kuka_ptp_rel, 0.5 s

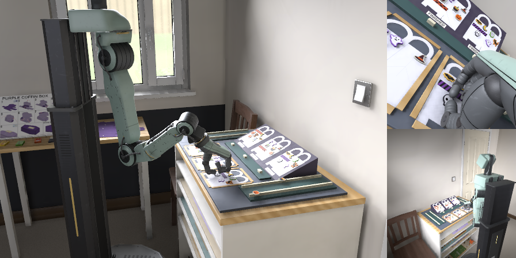R joints 31 2 125 27 -99 -37, 491 -122 17, 0 1 -100, 95 30 0, 0, tips 22 42 129, 25 68 131, 8 52 89, -13 48 80. Torso joints 601. Base. Camera 495 -1429 619, -7 95 -30, 100 7 -2

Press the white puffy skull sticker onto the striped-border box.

PTP_REL {A1 0.00, A2 -0.59, A3 -1.12, A4 -0.12, A5 1.48, A6 -0.78}
SET_thumb({thumb_x 0.1, thumb_y 5.8, thumb_z 0.3})
SET_index({index_x 0.0, index_y -3.2, index_z 0.1})
